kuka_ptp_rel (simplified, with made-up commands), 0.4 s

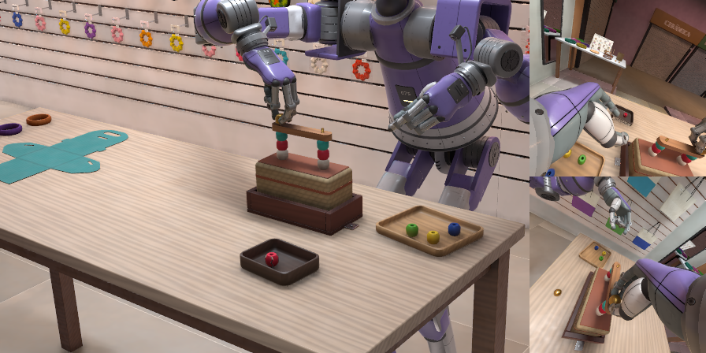R joints 129 30 -78 88 106 -70 -18, 541 6 205, -1 0 -100, 23 97 -1, 15, tips 15 31 124, 24 60 125, 6 61 125, -10 40 63. L joints 47 56 16 125 73 -70 69, 512 261 226, 30 -76 -57, -93 -37 0, 22, tips 15 -21 124, 15 -73 125, 6 -43 74, -10 -40 66. Torso joints 326. Base. Camera 1856 1077 736, -71 -60 -36, -63 77 -5

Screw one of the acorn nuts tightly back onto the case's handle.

R: PTP_REL {A1 9.54, A2 0.19, A3 -10.34, A4 14.71, A5 -25.37, A6 -0.99, A7 61.79}
R: GRIP(0.6)
R: SET_thumb({thumb_x -0.1, thumb_y 1.2, thumb_z -0.2})
R: SET_ring({ring_x 0.0, ring_y 0.1, ring_z -4.6})
L: PTP_REL {A1 0.09, A2 0.03, A3 -0.06, A4 -0.04, A5 0.02, A6 -0.01, A7 0.01}
